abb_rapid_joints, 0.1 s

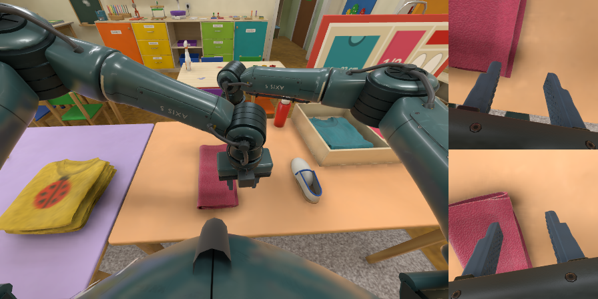R joints 95 16 -98 77 -90 86 -120, 535 -58 81, 9 -6 -99, 2 -100 6, 49. L joints 109 4 -107 109 -85 68 -76, 344 -63 81, 13 -6 -99, 1 -100 6, 49. Torso joints 256. Base. Head -3 45. Camera 110 -4 446, 71 -4 -71, -5 -100 0
T_ROB_R: MoveAbsJ [94.6,16.0,-97.5,77.0,-90.3,85.5,-120.1], vmax, fine, tool0;
T_ROB_R: g_MoveTo 49.1;
T_ROB_L: MoveAbsJ [108.8,4.1,-106.8,109.2,-85.0,68.0,-76.2], vmax, fine, tool0;
T_ROB_L: g_MoveTo 49.1;
Set_torso [255.5];
Set_base [0.0,0.0,0.0];
Set_head [-2.9,45.1];

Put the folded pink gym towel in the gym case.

T_ROB_R: MoveAbsJ [94.5,13.1,-97.1,76.8,-90.9,84.6,-117.3], vmax, fine, tool0;
T_ROB_R: g_MoveTo 46.1;
T_ROB_L: MoveAbsJ [110.1,8.4,-108.4,113.7,-87.3,68.0,-75.8], vmax, fine, tool0;
T_ROB_L: g_MoveTo 46.1;
Set_base [0.0,-0.1,0.0];
Set_head [-2.8,45.1];
